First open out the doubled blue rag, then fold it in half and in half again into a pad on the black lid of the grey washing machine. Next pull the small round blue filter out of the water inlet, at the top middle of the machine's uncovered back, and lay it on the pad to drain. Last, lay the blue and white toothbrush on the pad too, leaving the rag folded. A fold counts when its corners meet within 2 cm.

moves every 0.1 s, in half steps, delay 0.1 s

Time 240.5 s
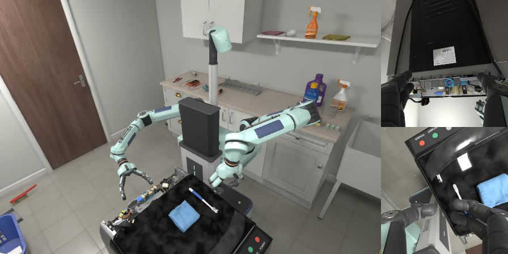C532 R531691421489599511405492471031t500472659i515526660m485525660e619615451 L409738468553542427582497558146t500585677i515417679m485417679e404694600

L502500498497498493500t500491500i500510500m500510500e499498492
L500500498497498495500t500493500i500510500m500510500e499496492
L500500498495498495500t500494500i500510500m500510500e499500492
L502500498495498495500t500494500i500511500m500511500
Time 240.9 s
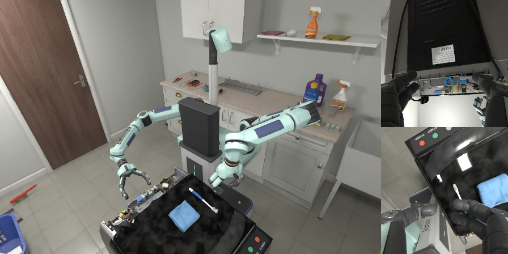C532 R531690421489599511405492471031t500472659i515526660m485525660e619615451 L409738468556538427580496559122t500574677i515430678m485430678e404694599

L503500496495498495500t500493500i500511500m500511500e500500490
L503500496495496495500t500493500i500512500m500511500
L502500498497496495500t500492500i500512500m500511500e500496488
L502502498497498495500t500492500i500512500m500512500e499496492
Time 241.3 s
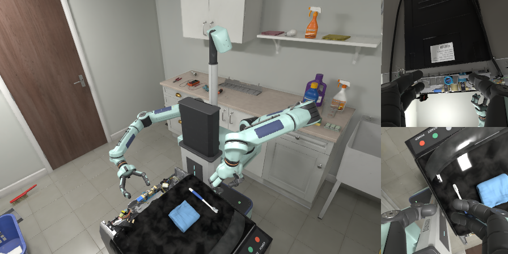C532 R531690421489599511405492471031t500472659i515526660m485525660e619615451 L410738467559534427579495561100t500566677i515443678m485443678e404694597

L500500498497498495500t500491500i500511496m500512496e500496490
L502502498495498495500t500491500i500511491m500512491e500500490
L502500498495498495500t500491500i500511486m500511486
L502500498497498495500t500491499i500510486m500510486e500498490
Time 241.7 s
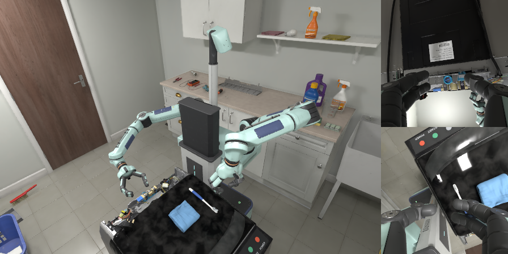C532 R531690421489599511405492471031t500472659i515526660m485525660e619615452 L410738467561530427578494562077t500557677i515457674m485457674e404694595

L502500498497498493500t500490494i500510491m500509491e499496484
L502500498495498495500t500489489i500510496m500510496
L500502498495498495500t500489486i500510499m500510499e500502486
L502500498497496495500t500490487i500510499m500510499
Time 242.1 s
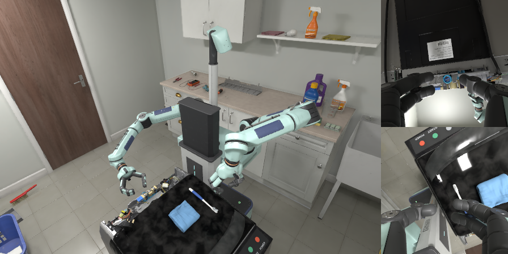C532 R531691421489599511405492471031t500472659i515526660m485525660e619615452 L411738466563525427577493564048t500542669i515471661m485471661e405694593

L503500496497496495500t500491492i500510499m500510499e501496482
L502502498497498495500t500492497i500505500m500505500
L502502498495498495500t500494500i500505500m500505500e502498488
L502502498495498495500t500495500
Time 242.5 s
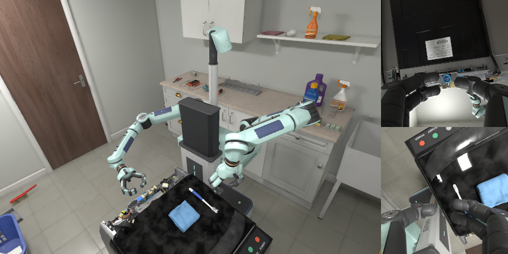C532 R531691421489599511405492471031t500472659i515526660m485525660e619615452 L411738466566520428575492566027t500530658i515481660m485481660e405694590

L503500496497498495500t500494500i500502500e501496484
L502500498497498493500t500494500e501494482
L500500498495498493500t500494500e502496478
L502500498495496495500t500495500
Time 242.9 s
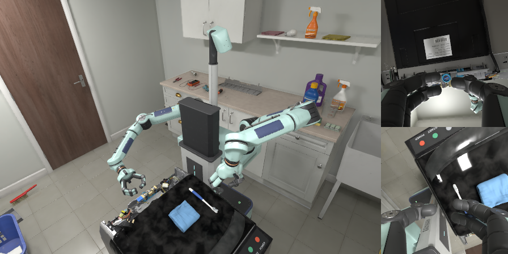C532 R531690421489599511405492471031t500472659i515526660m485525660e619615452 L411738465568515428573491567018t500523659i515483660m485483660e405693587

L503502496497496495500t500499500i500501500m500501500e505498483
L502500498497498495500t500498498i500502499m500502499e501498482
L502500498495498495500t500498500i500500501m500499500e503496482
L502500498495498495500t500498500i500501500m500501500e503496480
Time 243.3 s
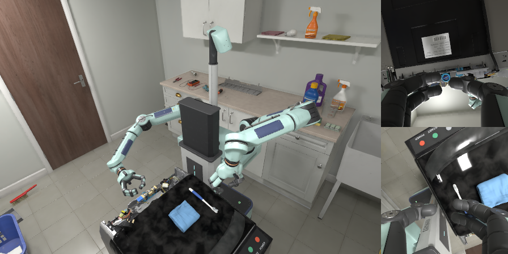C532 R531691421489599511405492471031t500472659i515526660m485525660e619615451 L412738465570511429572490569013t500520658i515484660m485484660e406693583

L503500496497498495500i500499501m500499501e503496480
L503502496497498495500i500499500e504498478
L502502498495498495500i500499500e504498476
L502500498495498495500e504496474
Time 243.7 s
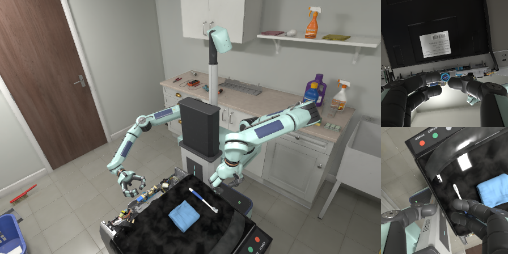C532 R531691421489599511405492471031t500472659i515526660m485525660e619615452 L412738464571506430570490570013t500519658i515483660m485484660e407692579

L502500498497496495500e507498473
L500500498497498495500e506496475
L502500498497498495500e506500479
L504498499
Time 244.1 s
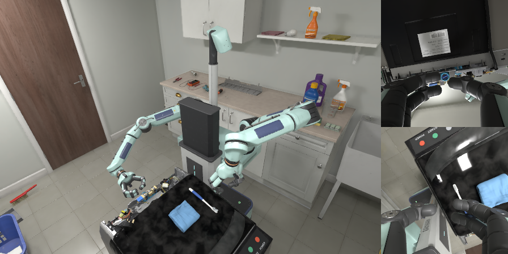C532 R531690421489599511405492471031t500472659i515526660m485525660e619615452 L413738464573502431569490572013t500519658i515483660m485483660e408691573

L507498497498500498500
L505498497
L509500493
L512500490
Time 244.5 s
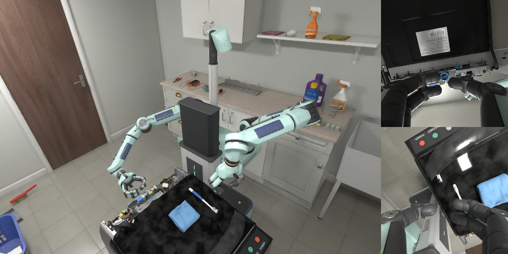C532 R531691421489599511405492471031t500472659i515526660m485525660e619615451 L414738463573500431568489572013t500519658i515483660m485483660e408691572

L515500486
L513500486
L512500488
L514500488
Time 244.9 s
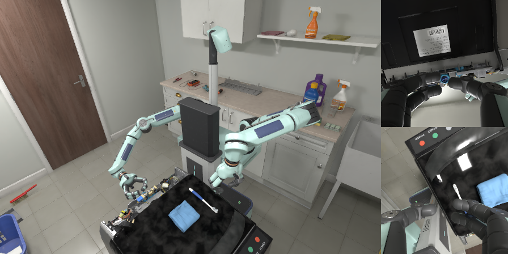C532 R531691421489599511405492471031t500472659i515526660m485525660e619615451 L417738460573500431568489572013t500519658i515483660m485483660e408691571

L512500490
L507500493
L505500497
hold
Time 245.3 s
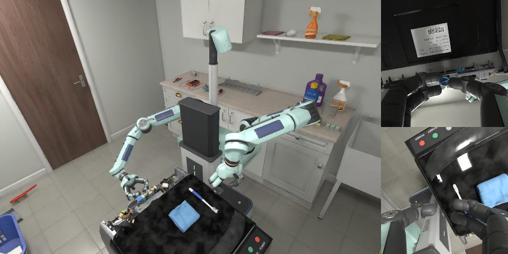C532 R531691421489599511405492471031t500472659i515526660m485525660e619615452 L419738459573500431568489572013t500519658i515483660m485483660e409691570

hold
hold
hold
L500500498497500504500
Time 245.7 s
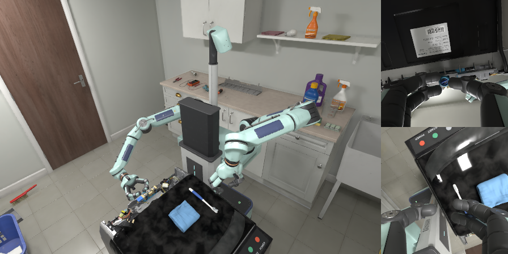C532 R531690421489599511405492471031t500472659i515526660m485525660e619615452 L419738459573500431568489572013t500519658i515483660m485483660e409691570

L501500496495502505500
L503502494493502505500
L503502496493502505500
L505500497
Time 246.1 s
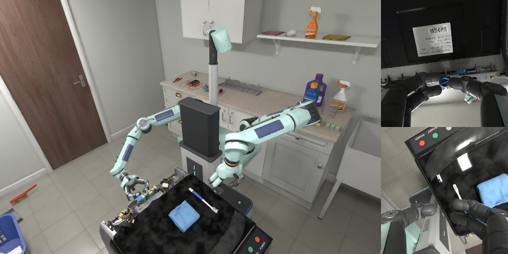C532 R531690421489599511405492471031t500472659i515526660m485525660e619615452 L419738458572500431569494572013t500519658i515483660m485483660e409691570

L505498497
L505500497
L503500496
hold
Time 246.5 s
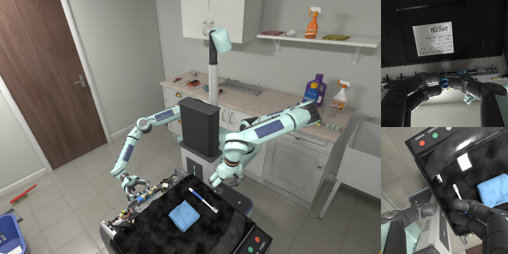C532 R531691421489599511405492471031t500472659i515526660m485525660e619615452 L420738457572500430570496572013t500519658i515483660m485483660e409691570

L502500498
hold
hold
hold
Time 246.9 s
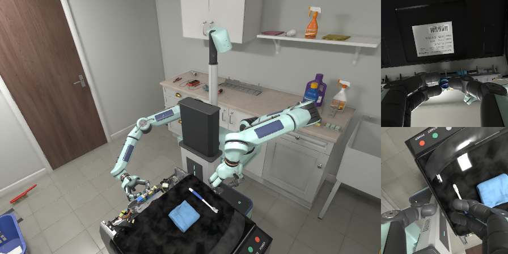C532 R531691421489599511405492471031t500472659i515526660m485525660e619615452 L420738457572500430570496572013t500519658i515483660m485483660e409691570

hold
hold
hold
hold
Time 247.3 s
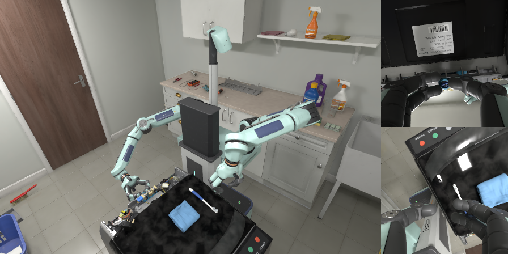C532 R531690421489599511405492471031t500472659i515526660m485525660e619615452 L420738457572500430570496572013t500519658i515483660m485483660e409691570

hold
Lt500498500i500502500m500502500
Lt500495500i500505500m500505500
Li500505500m500505500
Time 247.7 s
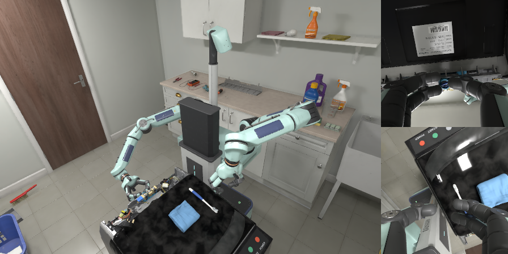C532 R531691421489599511405492471031t500472659i515526660m485525660e619615452 L420738457572500430570496572011t500518658i515484660m485484660e409691570

Lt500496500i500505500m500506500
Lt500496500i500505500m500506500
Li500505500
Lt500496500i500504500
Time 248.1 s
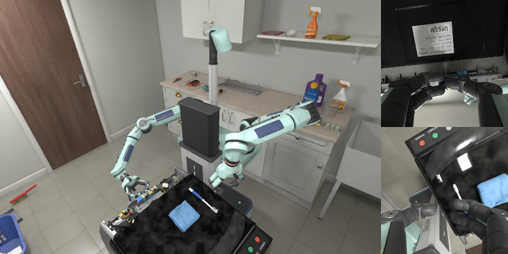C532 R531691421489599511405492471031t500472659i515526660m485525660e619615452 L420738457572500430570496572000t500512659i515490660m485491661e409691570

Lt500501500i500501500
Lt500498499i500502499m500503499
hold
Li500502499m500502499
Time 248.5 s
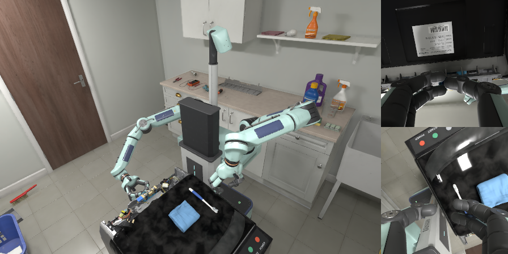C532 R531690421489599511405492471031t500472659i515526660m485525660e619615452 L420738457572500430570496572000t500511658i515493660m485494660e409691570

Lm500502499
Lm500503499
hold
Lt500498499
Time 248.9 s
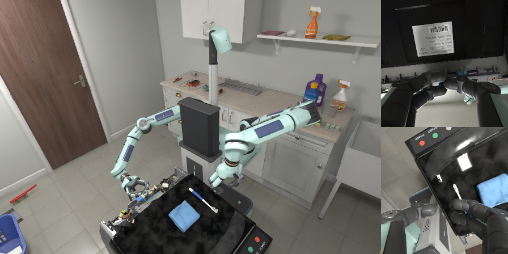C532 R531691421489599511405492471031t500472659i515526660m485525660e619615451 L420738457572500430570496572000t500510658i515494659m485494660e409691570

hold
Li500501500m500500499
hold
hold
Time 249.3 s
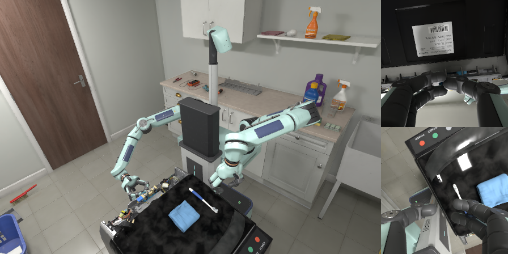C532 R531691421489599511405492471031t500472659i515526660m485525660e619615452 L420738457572500430570496572000t500509658i515494659m485495660e409691570

hold
hold
hold
L498498500
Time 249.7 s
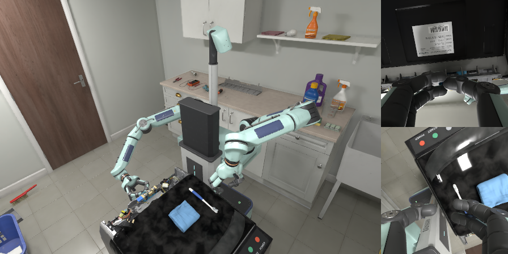C532 R531690421489599511405492471031t500472659i515526660m485525660e619615452 L420738457572500430570496572000t500509658i515495660m485495660e409691570

L498498502
L498500502
hold
L498500502
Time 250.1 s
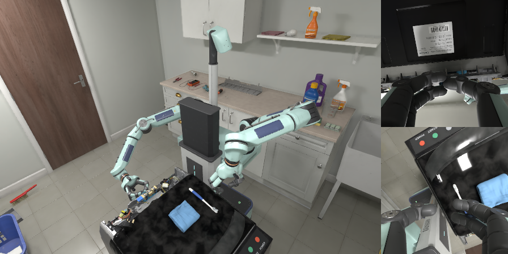C532 R531690421489599511405492471031t500472659i515526660m485525660e619615452 L420738457572500430570496572000t500509658i515495660m485495660e409691570

hold
L500500502
hold
hold
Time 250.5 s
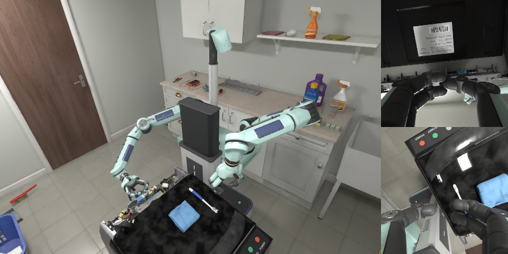C532 R531690421489599511405492471031t500472659i515526660m485525660e619615452 L420738457572500430570496572000t500509658i515495660m485495660e409691570

hold
hold
L500500502512500490500
L497502504522500479500
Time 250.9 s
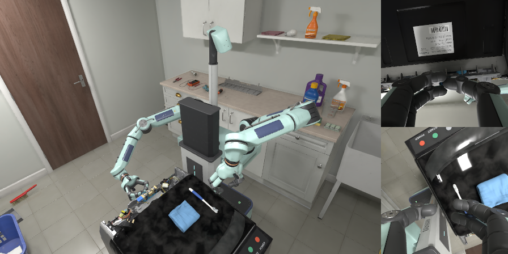C532 R531690421489599511405492471031t500472659i515526660m485525660e619615452 L420738457572500430570496572000t500509658i515495660m485495660e409691570

L497502504527500474500
L497502504527500474500
L500500502517500485500
hold
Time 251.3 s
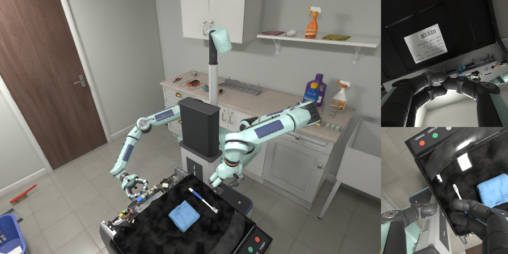C532 R531691421489599511405492471031t500472659i515526660m485525660e619615452 L419739458572500430566469568000t500509658i515495660m485495660e409691570

hold
hold
hold
hold
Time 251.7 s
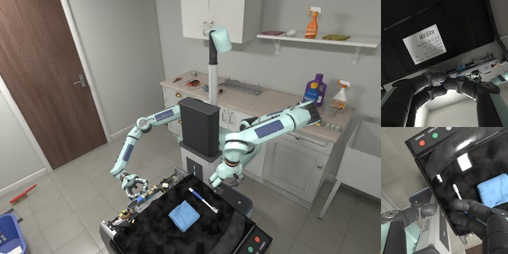C532 R531691421489599511405492471031t500472659i515526660m485525660e619615452 L419739458572500430566468568000t500509658i515495660m485495660e409691570

R500498500
Re499506504 Le498504502
Re497512508 L498498500e497506504
Re496516511 Le495506505
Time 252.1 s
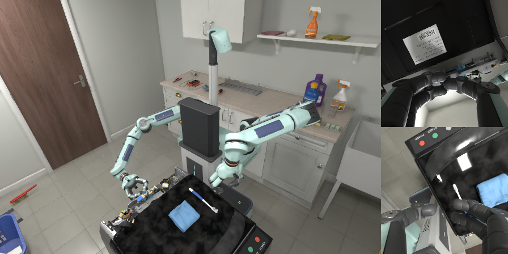C532 R531690421489599511405492471031t500472659i515526660m485525660e619615452 L419739458572500430566468568000t500509658i515495660m485495660e409691570

Re494518513 Le495506507
Re494520513 L502498500500500498500e494508509
Re494522513 Le494510509
Re494524513 Le497510508
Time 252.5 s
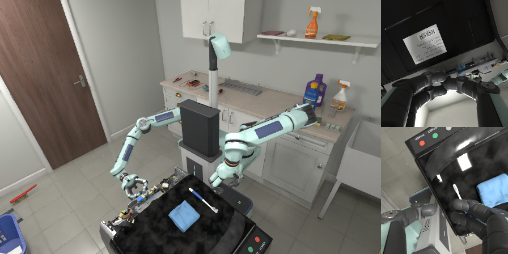C532 R531690421489599511405492470031t500472659i515526660m485525660e618619454 L419739458572500430566468568000t500509658i515495660m485495660e407692572

Re492524513 L500500500e497510508
Re492522511 Le497510508
Re494518509 Le499510506
Re495514507 Le499508504
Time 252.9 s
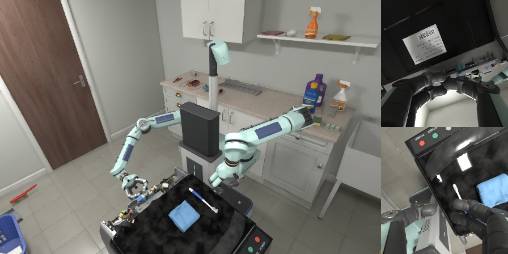C532 R531690421489599511405492471031t500472659i515526660m485525660e617624457 L419739458572500430566468568000t500509658i515495660m485495660e407694574

R500502500 L500502502
Re498508502 Le500504500
hold
hold
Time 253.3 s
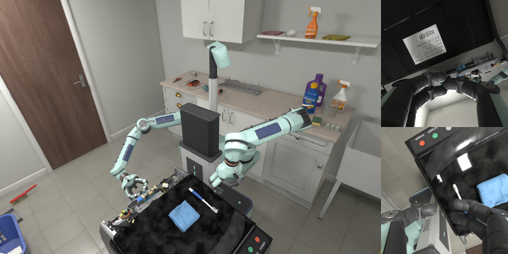C532 R531690421489599511405492471031t500472659i515526660m485525660e616626458 L419739458572500430566468568000t500509658i515495660m485495660e406695574

hold
L500500500
hold
hold
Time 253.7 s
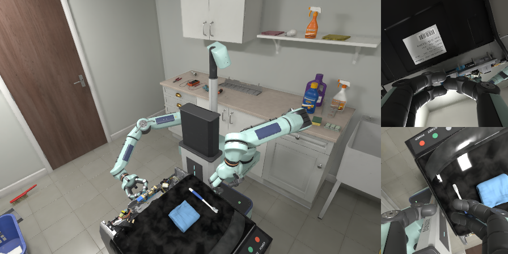C532 R531690421489599511405492471031t500472659i515526660m485525660e616626458 L419739458572500430566468568000t500509658i515495660m485495660e406695574

L504500499507500493500e497508506
L506500499514500488500
L506500499515500486500e496508510
L504498499510500490500
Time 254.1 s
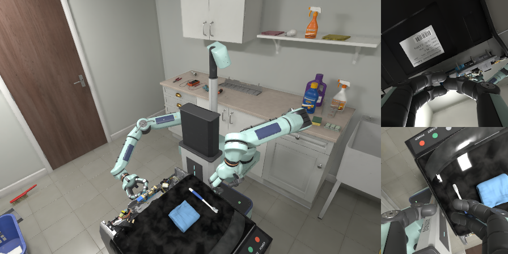C532 R531690421489599511405492471031t500472659i515526660m485525660e616626458 L420739458572500430564460566000t500509658i515495660m485495660e406696575

Re500500500 L502500498505500495500e498512510
L502498498e498512510
L502502498e499512506
L502500498e499508504
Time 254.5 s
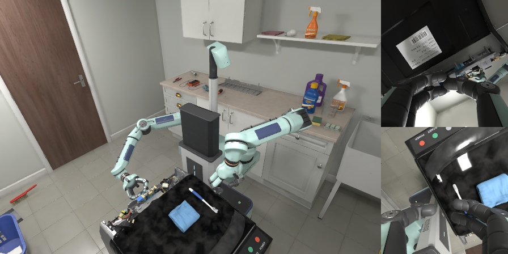C532 R531690421489599511405492471031t500472659i515526660m485525660e616626458 L421739457572500430562456564000t500509658i515495660m485495660e406698577

L502500498497500504500e499512508
L500500498493500507500
L498500498483500515500
L498500498476500522500
